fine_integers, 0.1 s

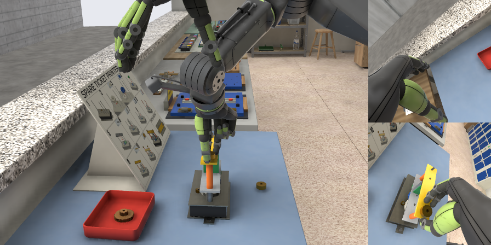R 503 -213 154, 0 1 -100, -24 -97 -1, 30, tips 14 23 124, 24 69 125, 6 68 125, -10 41 59, -22 40 53. L 551 68 409, 0 0 -100, -100 0 0, 96, tips 15 12 123, 21 -106 124, 4 -106 125, -13 -107 122, -28 -104 102. Base. Camera 503 619 513, 6 -94 -33, -100 -5 -3
50272,-21279,15381,-31118,3791,34,3019,1441,2334,12443,2406,6857,12525,551,6850,12488,-1040,4145,5865,-2218,4036,5318,55096,6811,40938,22204,-22202,-33,9600,1507,1198,12309,2111,-10565,12424,399,-10618,12530,-1256,-10691,12154,-2816,-10436,10223,0,0,0

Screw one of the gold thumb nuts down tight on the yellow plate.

50214,-21231,15389,-31135,-3715,71,3066,1453,2274,12444,2402,6936,12527,651,6985,12487,-1047,4071,6337,-2118,3936,5618,55084,6776,40974,22204,-22205,-42,9600,1504,1196,12310,2112,-10564,12424,399,-10618,12530,-1257,-10691,12154,-2817,-10435,10223,-6,0,-2
